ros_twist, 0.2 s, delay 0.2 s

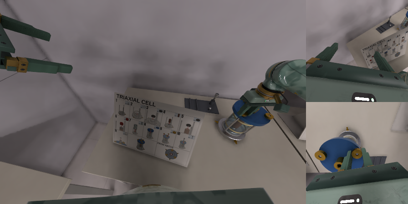R 389 -444 1062, -1 -1 -100, 3 100 -1, 29. L 396 230 1347, 69 -45 -57, -71 -59 -40, 110. Base. Camera 122 -3 1447, 68 -3 -73, -4 -100 0

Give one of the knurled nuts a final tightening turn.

right_twist: {linear: {x: -0.002, y: 0.000, z: 0.001}, angular: {x: -0.02, y: 0.00, z: -1.95}}
right_gripper: {position: 0.000}
left_twist: {linear: {x: 0.000, y: 0.000, z: 0.000}, angular: {x: 0.00, y: 0.00, z: 0.00}}
left_gripper: {position: 0.110}
cmd_vel: {linear: {x: 0.000, y: 0.000}, angular: {z: 0.00}}
